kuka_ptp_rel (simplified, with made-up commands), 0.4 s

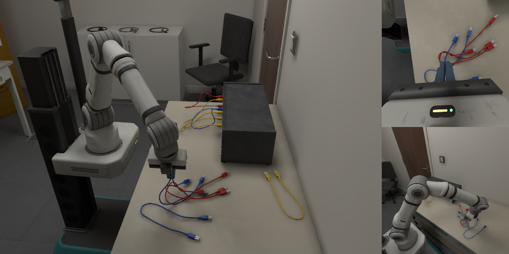R joints 46 27 93 14 75 -144, 443 -319 112, -2 35 -94, 100 5 0, 2. Torso joints 370. Base. Camera 629 -1067 745, -13 85 -51, 99 15 -1

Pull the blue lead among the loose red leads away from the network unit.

PTP_REL {A1 4.50, A2 10.87, A3 -5.76, A4 4.58, A5 2.91, A6 -3.88}
GRIP(0.5)
